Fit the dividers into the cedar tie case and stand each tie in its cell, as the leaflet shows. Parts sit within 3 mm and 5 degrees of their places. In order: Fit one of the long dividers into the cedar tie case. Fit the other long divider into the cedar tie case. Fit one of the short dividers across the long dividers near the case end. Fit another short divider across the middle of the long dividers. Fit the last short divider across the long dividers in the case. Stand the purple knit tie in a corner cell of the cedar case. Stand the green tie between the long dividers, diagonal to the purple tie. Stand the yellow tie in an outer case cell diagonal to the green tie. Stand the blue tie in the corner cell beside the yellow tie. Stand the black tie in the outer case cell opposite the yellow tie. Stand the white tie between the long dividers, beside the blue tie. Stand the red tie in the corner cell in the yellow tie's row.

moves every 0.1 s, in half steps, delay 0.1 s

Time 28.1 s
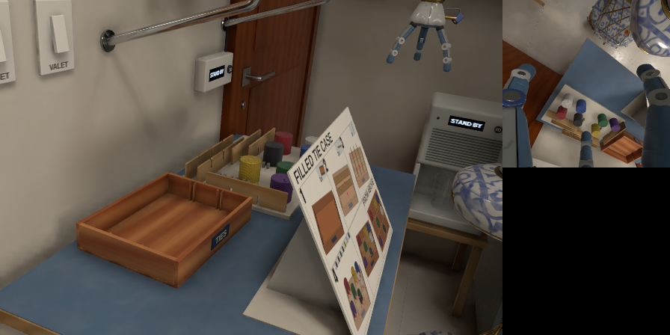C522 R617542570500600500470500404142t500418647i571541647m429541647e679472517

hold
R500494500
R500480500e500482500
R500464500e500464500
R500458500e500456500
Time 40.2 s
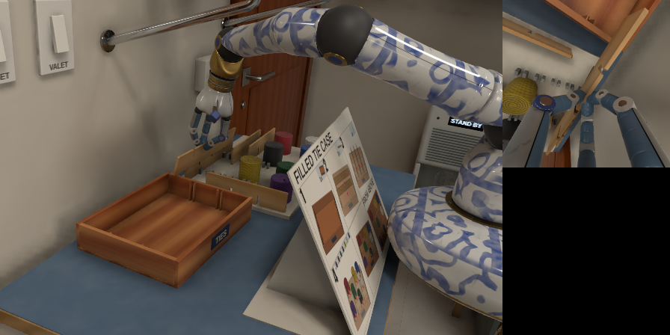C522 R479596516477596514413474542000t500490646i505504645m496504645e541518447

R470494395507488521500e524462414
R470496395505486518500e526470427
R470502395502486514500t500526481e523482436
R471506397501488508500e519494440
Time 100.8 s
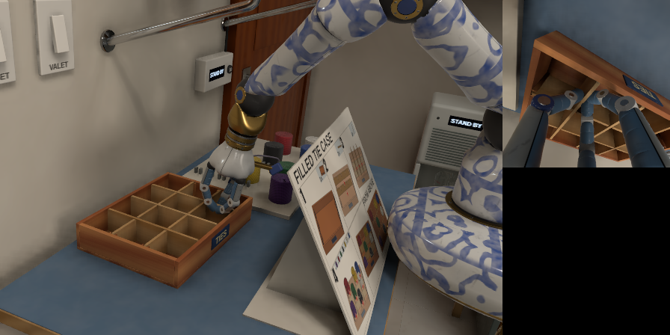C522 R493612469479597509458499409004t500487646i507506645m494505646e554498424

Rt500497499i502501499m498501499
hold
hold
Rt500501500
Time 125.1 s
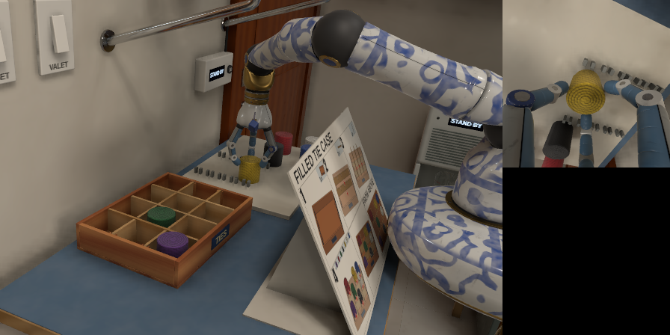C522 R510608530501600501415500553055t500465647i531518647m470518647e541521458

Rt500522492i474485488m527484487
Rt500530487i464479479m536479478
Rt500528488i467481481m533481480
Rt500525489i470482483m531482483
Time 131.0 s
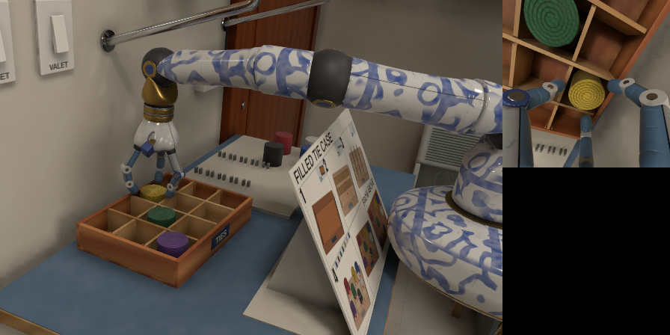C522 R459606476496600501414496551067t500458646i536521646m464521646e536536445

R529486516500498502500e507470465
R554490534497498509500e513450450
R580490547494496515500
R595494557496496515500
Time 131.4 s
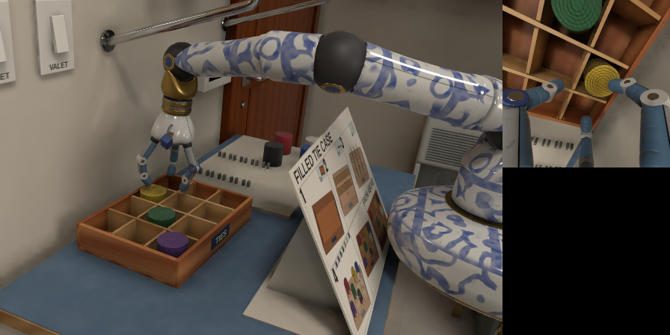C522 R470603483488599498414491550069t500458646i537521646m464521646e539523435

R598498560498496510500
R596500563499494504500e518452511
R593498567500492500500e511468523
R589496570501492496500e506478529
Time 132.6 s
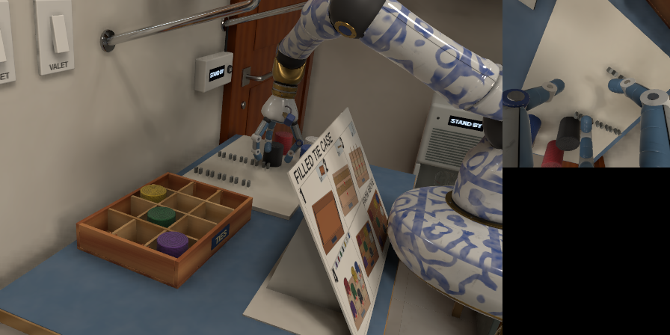C522 R525601529493600499406494533069t500458646i537521646m464521646e546508454

R573494586501492496500e512510569
R572494588501494496500e515512571
R567494585501494496500e519514570
R560496576501496496500
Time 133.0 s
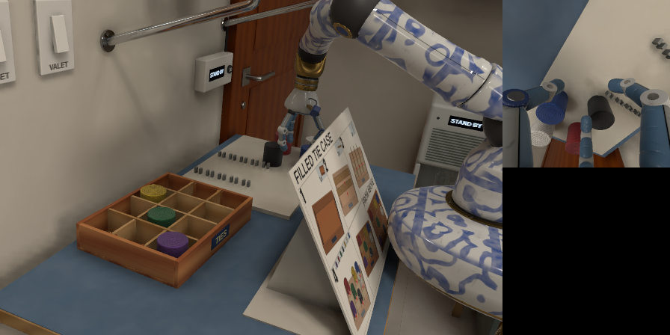C522 R541600547497600499404497528069t500458646i537521646m464521646e549510469

R550498563501496496500
R540504551
R530510538502498498500
R515506520
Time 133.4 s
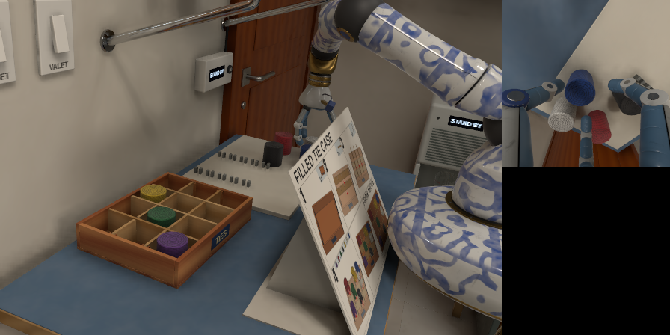C522 R552600560499600499403500525069t500458646i537521646m464521646e553513482

R505502505502500500500
hold
hold
R498512500502500500500
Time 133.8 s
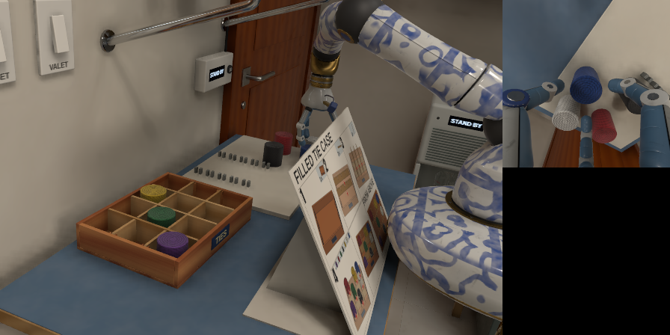C522 R553601562500600500403500525069t500458646i537521646m464521646e554514484

R498524500504500497500
R498528500e490520498
R500526500e492518499
R500516500
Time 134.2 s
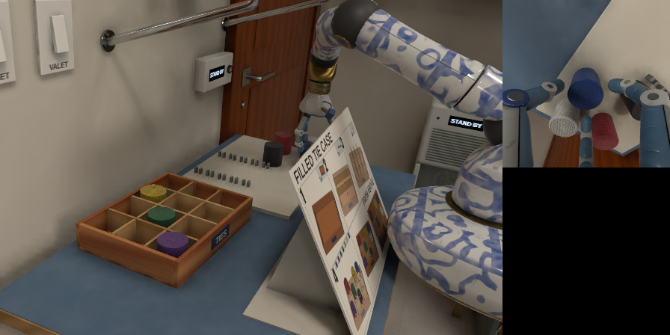C522 R553606562501600501403501525069t500458646i537521646m464521646e553516484

hold
hold
Rt500502500i498499500m502499500
Rt500508500i493496500m507496500
Rt500503500i496498500m504497500
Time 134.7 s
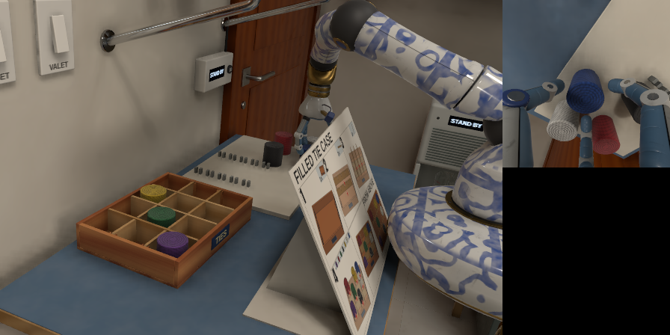C522 R553607562501600501403501525067t500459646i536521646m464521646e552517484

Rt500514497i482490495m518490495
Rt500502500i498499500m502499500
Rt500500501i498499501m499501501
Rt500511498i486492496m514491496
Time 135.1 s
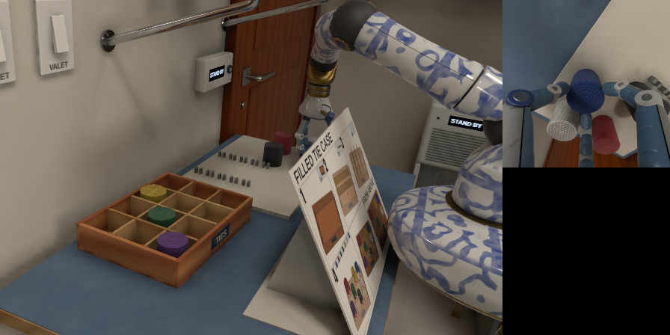C522 R553607562501600501403501525053t500465646i529517646m471517646e552517484

Rt500525491i470482485m531482484
Rt500533484i462477474m540476473
Rt500530486i465480478m536479477
Rt500526489i469482482m532481482
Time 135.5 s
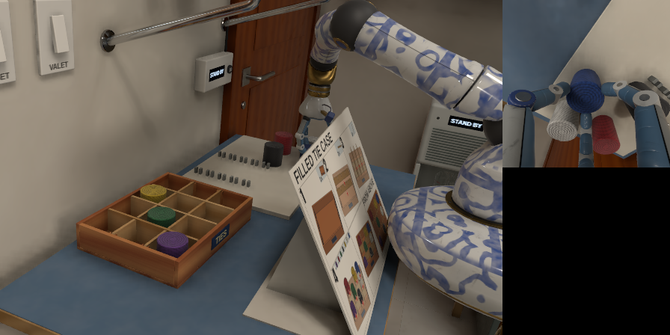C522 R553607562501600501403501525049t500467646i527516645m472516645e552517484

Rt500524490i470483484m531482484
Ri471483484m530482484
R500498498t500523491i472483485m529483485
R495484491
R485470480502500500500i473483486
R465468455504500497500
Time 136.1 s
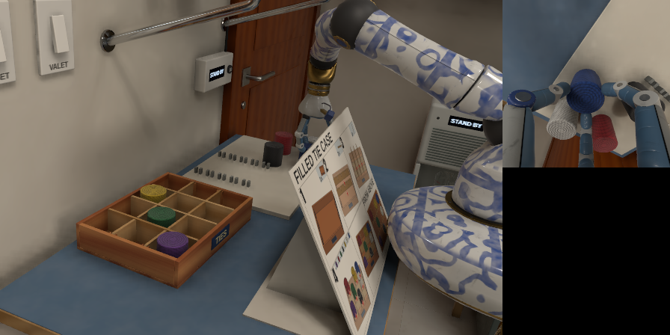C522 R552605561501600502403501525049t500467646i527516646m472516646e552516483

R445478431505502495500e472482421
R433486419507504495500e468490408
R429490416507504495500e472494407
R427492416505508495500e477502412
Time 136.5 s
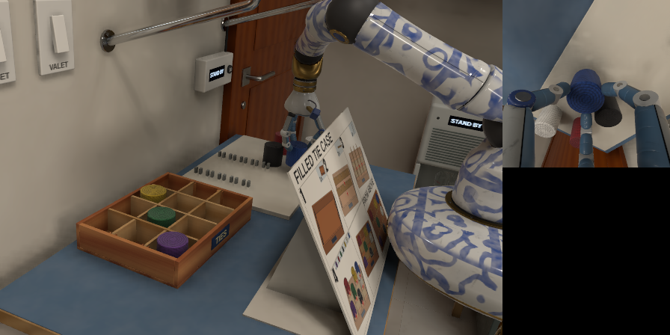C522 R539601546504600507404502527049t500467646i527516646m472516646e547512468

R423494418505512495500e482508420
R418496421503514495500t500522491i473484486m528483485e483518428
R414494428503516495500e486524444
R407492433501518496500e488528459
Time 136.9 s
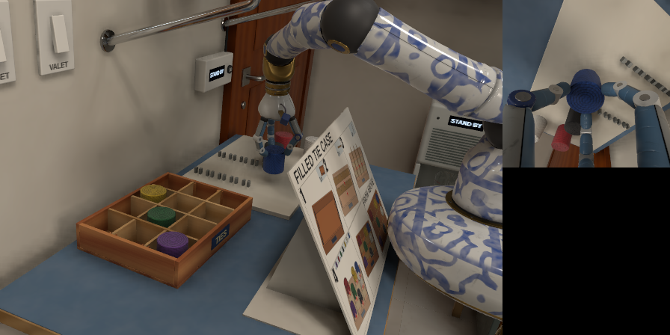C522 R522599528508599510407504536049t500467646i527516646m472516646e542514450

R406492437497520496500e489532479
R403488444495518497500t500524490i472483485m530482484e488532500
R399486448493514497500e489532522
R400484454490510499500e492532542
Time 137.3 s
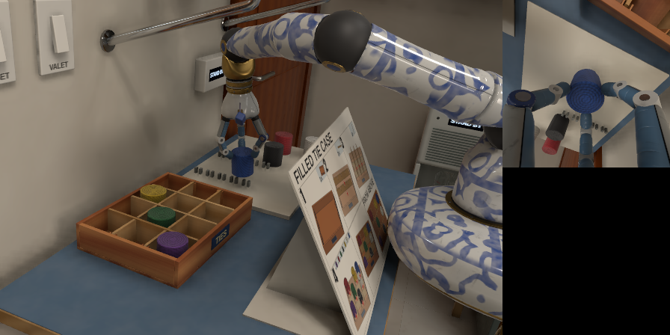C522 R498597513513599507413508549049t500467646i527516645m472516646e539522445

R398482454488506502500
R402480452491498505500
R406478449492492511500
R419482447494488515500
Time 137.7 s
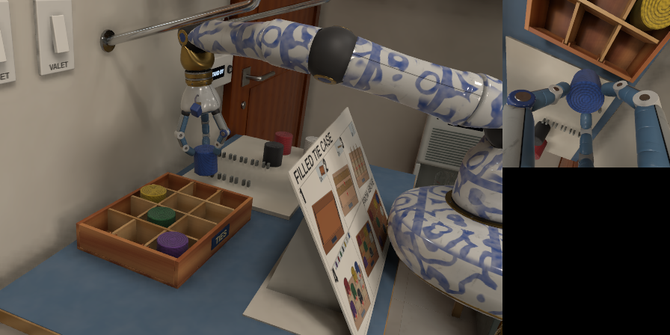C522 R479593503512599502413510549049t500467646i527516645m472516646e538528454

R438488451497486519500
R458498460496488517500
R474504472498492512500
R486506488
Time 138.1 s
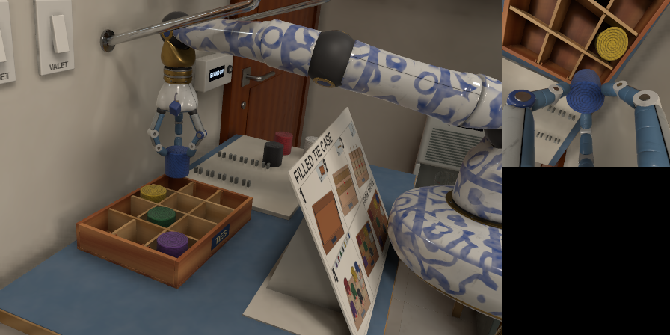C522 R467592493502600500409502541049t500467646i527516645m472516646e538530456

hold
R500498500500500502500
R500498500
hold
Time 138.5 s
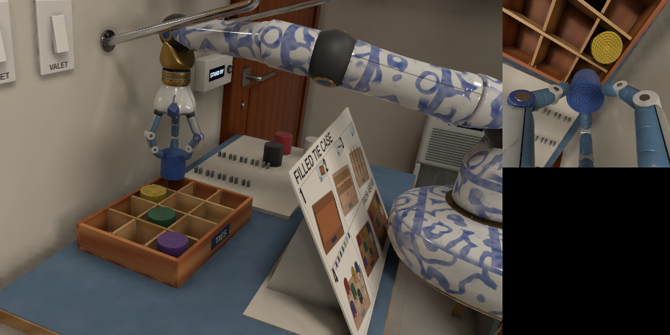C522 R466593492500600500409500540049t500467646i527516645m472516646e538529454

R500502502
R502520500
R504542497502502500500
R502554498e495526481
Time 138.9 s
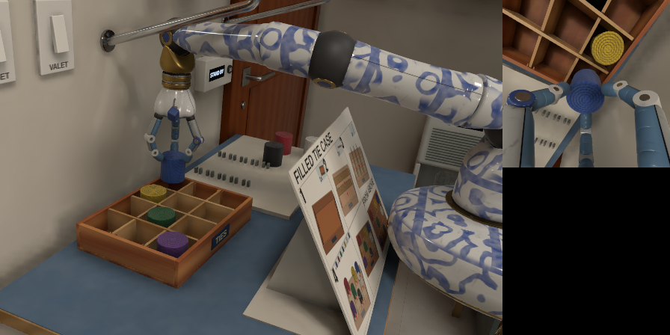C522 R466597492500600500409500541049t500467646i527516645m472516646e538531453

R502556500
R500544500
R500532502t500518494i478487490m523486490
R500516500t500506499i492495498m508495498
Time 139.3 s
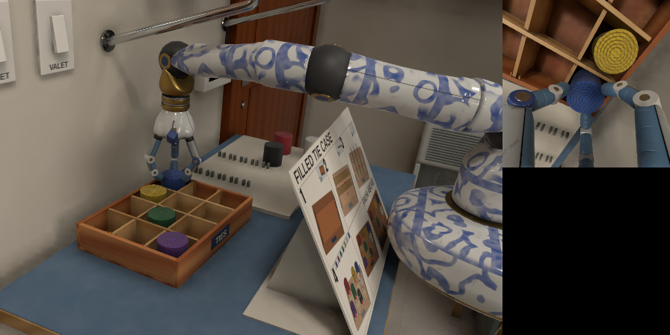C522 R466606492500600501409500541049t500467646i527516645m472516646e537535451

Rt500499500i501500500m499500500
R500500500t500499500i501501500m499501500
Rt500499500i501501500m499501500
Rt500498500i501501500m499501500
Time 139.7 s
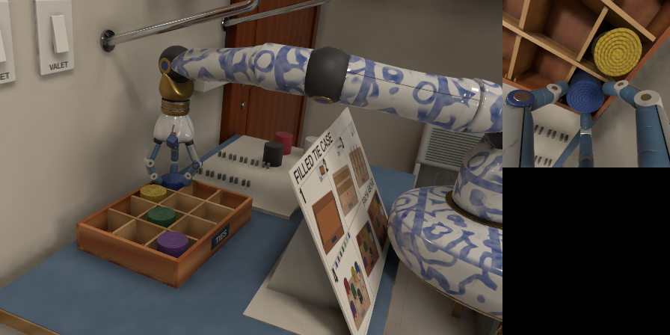C522 R466608492500600501409500541054t500464646i529517646m470517646e537536451

Rt500497500i502501500m498501500
Ri503501500
Rt500500499i502501500
Rt500500499i502501500m498501500
Rt500499500i502501500m498501500
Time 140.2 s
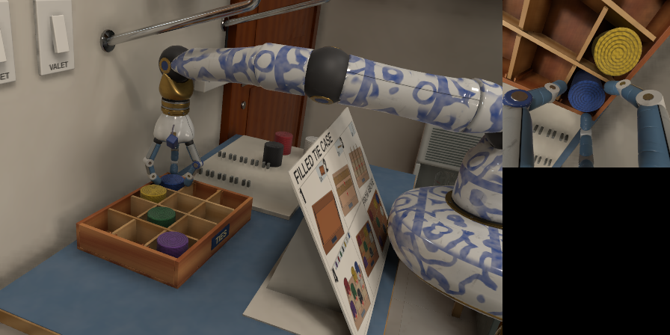C522 R466608492500600501409500541060t500462645i532519646m467519646e537536452

hold
Rt500499501m499501500
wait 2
R505474503
R512450512t500497500i503502500m497502500
R534458535
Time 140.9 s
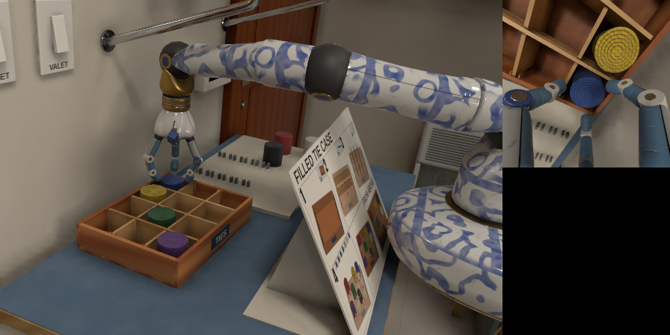C522 R467604493500600501409499541062t500461646i534519646m466520646e537535451

R556478562
R568492577500498500500e505472503
R573496584e504480514
R575498586e506480525
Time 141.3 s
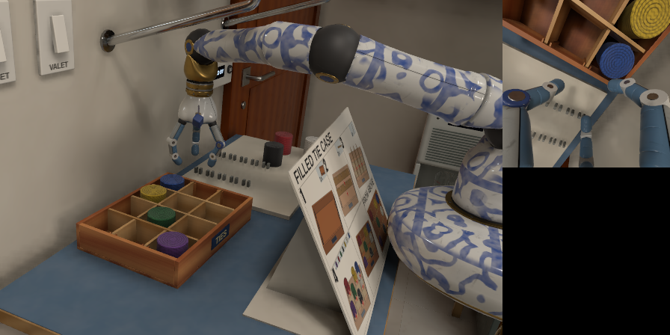C522 R479600506499600500409499541068t500458646i536521646m464521646e538527451

R575500586500498498500e509484533
R575500586e510488539
R573500584e510492541
R573500584
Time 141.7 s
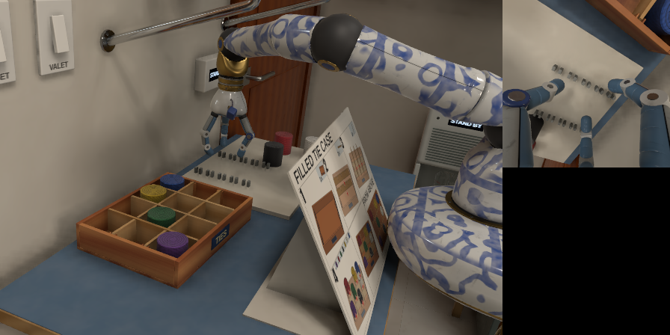C522 R496600525499600500408499540068t500458646i536521646m464521646e540523458

R573500584
R573500586
R573498584500498500500e519504558
R573498584
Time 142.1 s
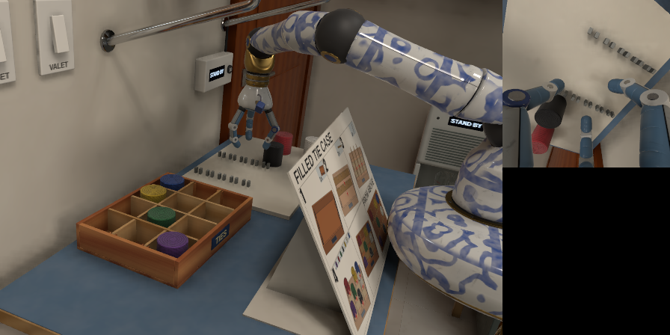C522 R512600544500600500408500539068t500458646i536521646m464521646e544521469

R571500580
R556504566
R539508545
R519506521
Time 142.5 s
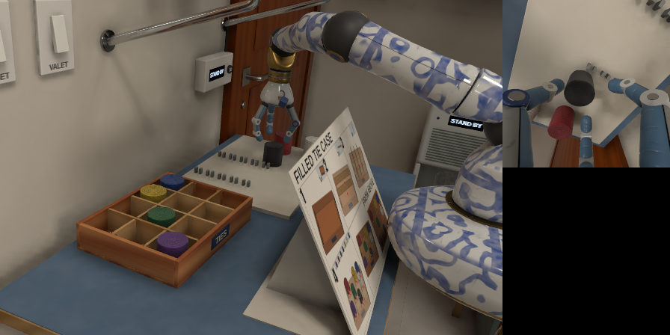C522 R526600560500600499408500539068t500458646i536521646m464521646e550523484

hold
hold
R500500500
R500502500
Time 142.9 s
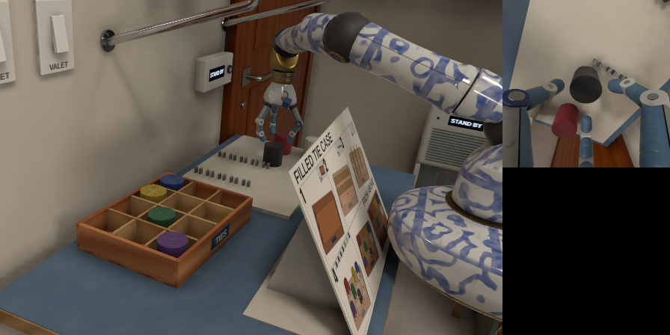C522 R527601561500600500408500539068t500458646i536521646m464521646e550523485

R500514500502498500500
R498526500504498497500
R498530500e491522495
R500528500
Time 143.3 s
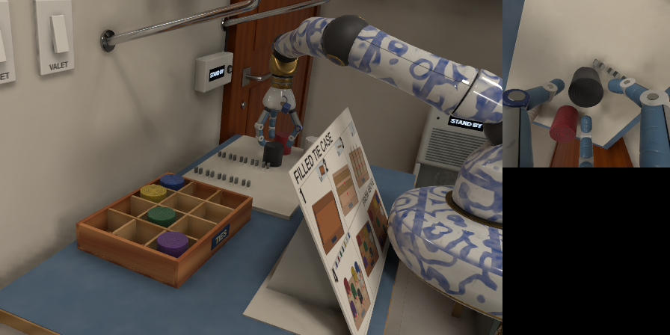C522 R527605561501600501407500538068t500458646i536521646m464521646e549525484

R500518500
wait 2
Rt500503500i498499500m502499500
Rt500508500i493496500m507496500
Rt500503500i496497500m504497500
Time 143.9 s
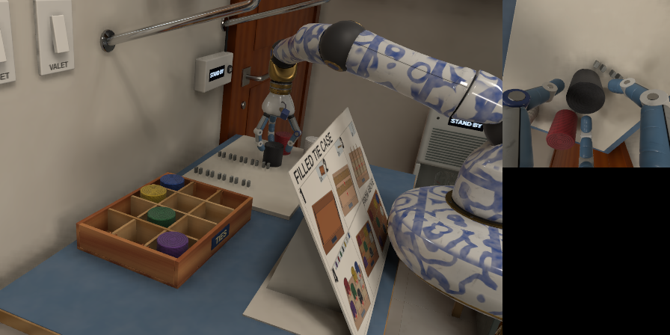C522 R527608561501600501407500538068t500458646i536521646m464521646e549528484

Rt500514497i482489495m518489495
Rt500503500i498499500m502499500
Rt500503500i497498500m503499500
Rt500515495i482490493m518490493
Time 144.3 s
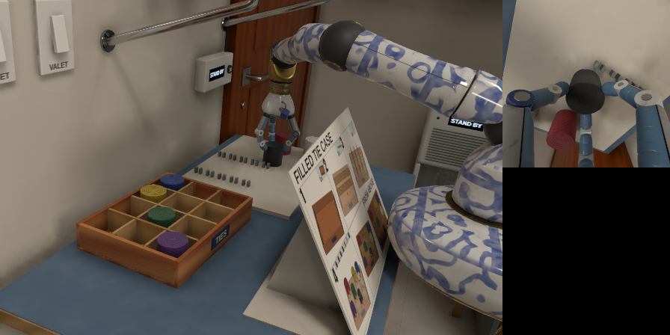C522 R527608561501600501407500538052t500465646i529517645m471516645e549527484

Rt500528488i467480482m533481482
Rt500532485i462478476m537478476
Rt500530487i465479479m534479479
Rt500528488i467480480m532480481
Rt500526489i468481482m531481482
Ri469481483m530482483
R502496498t500525490i470482483m529482484
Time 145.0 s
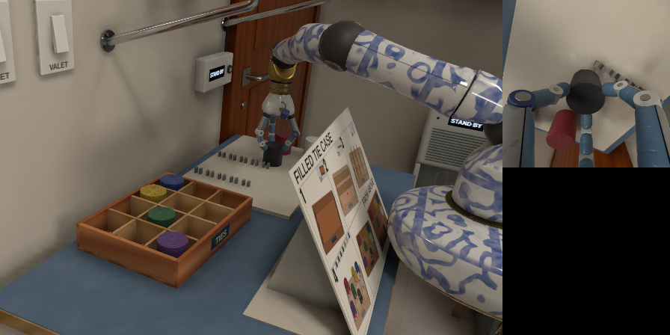C522 R527608561501600501407500538049t500467646i528516645m473516645e549528484

R500482488
R500470474i470482484
R502470447502502502500i471482484
R502478419504502501500t500524490e477454412
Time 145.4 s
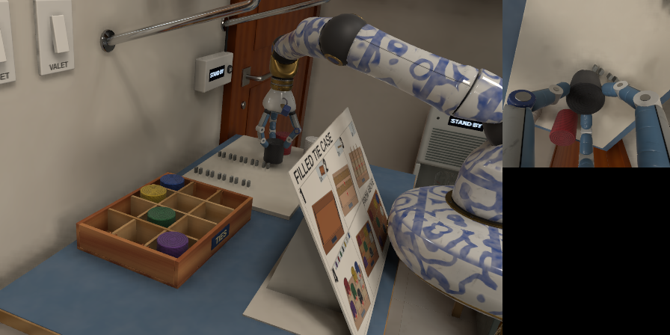C522 R527604558501600502408500538049t500467646i527517646m472516645e548524481

R501482399504502499500e479456398
R502486393e488456395
R502488393502500500500e497460395
R498488391504500499500e505462394
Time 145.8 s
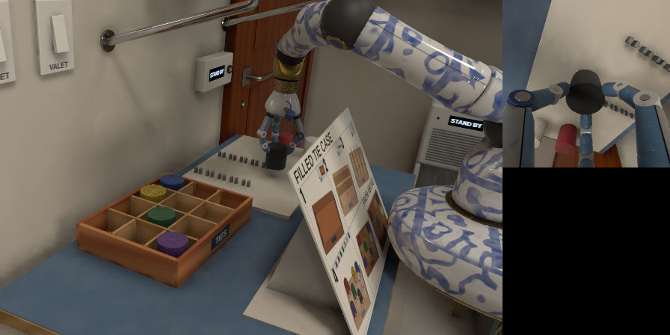C522 R527600533499600506408497539049t500467646i527516645m472516645e544511454

R494486394504500499500e511466397
R492486394504498499500e518470400
R488484395504498499500e522476402
R482484393504498499500e528480403
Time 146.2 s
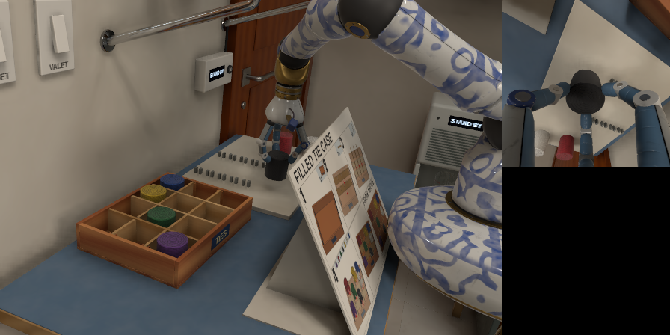C522 R526598513498600509408495538049t500467646i527516645m472516645e546506438

R478484394504498499500e533486406
R473486397504498499500e535494410
R467488400506498499500i472481484m529483485e536500414
R463490402506498501500e535508420
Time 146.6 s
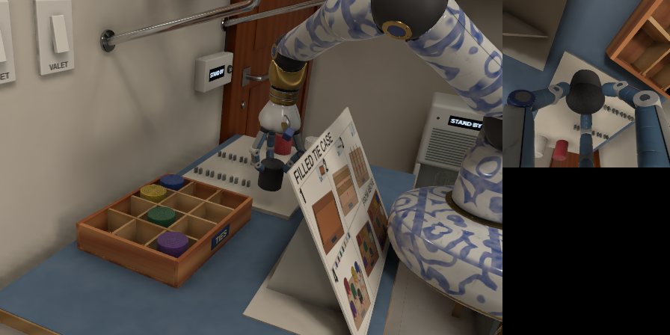C522 R520594490497599513407493537049t500467646i527516645m472516645e553502416

R454490406506498501500e532516427
R444492411506498501500e523522440
R434492421e512524460
R425490430e497524482
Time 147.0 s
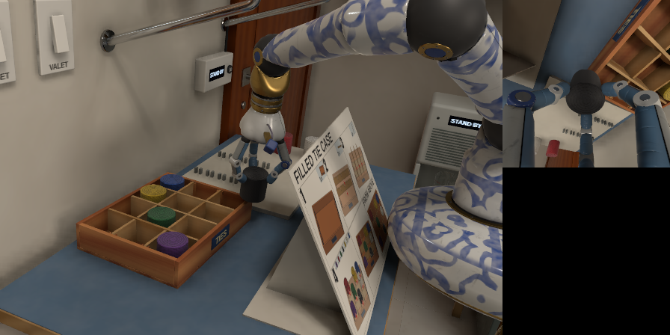C522 R509592470496598518407490535049t500467646i528516645m473516645e560506400

R428490452496498501500e484522502
R437492469494498499500
R453500483492500499500
R466506491
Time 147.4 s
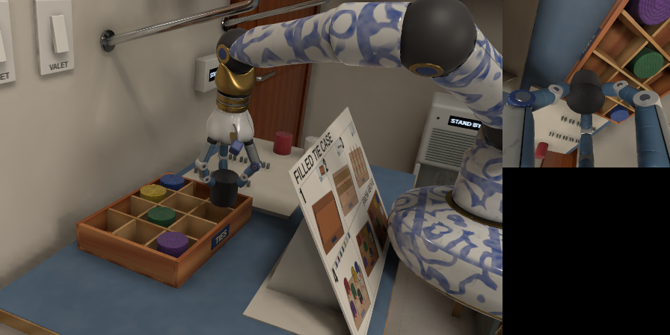C522 R494590460497599516407492535049t500467646i528516645m473516645e558511399

R481504497
hold
hold
hold
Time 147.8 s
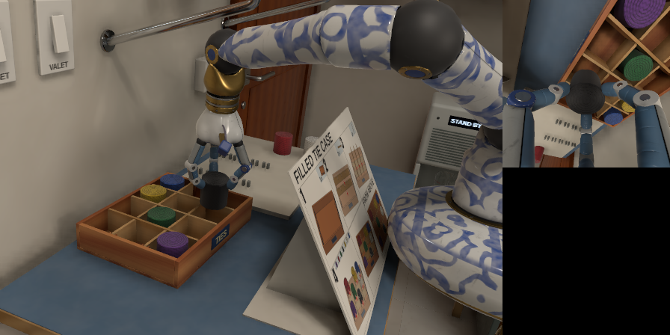C522 R491591459497599514407492535049t500467646i528516645m473516645e555512401

R500520498498500500500
R500538498496502501500
R498544502494502501500
R499544506490500499500i471480483m528482484e481518519
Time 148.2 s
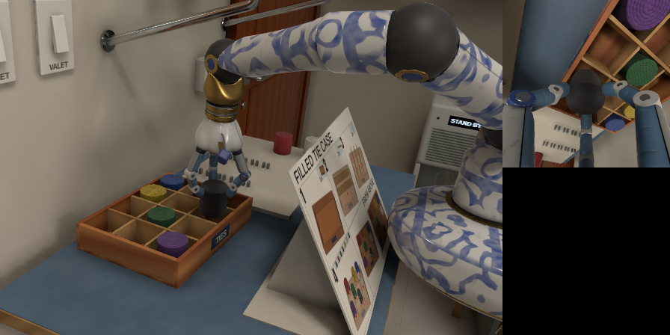C522 R491597459497599512407493536049t500467646i528516645m473516645e554514402

R499538510486500498500e478518526
R499530508486500498500e478508532
R499526506488500500500e484504527
R501522504492500499500t500520493i477485489m522486490
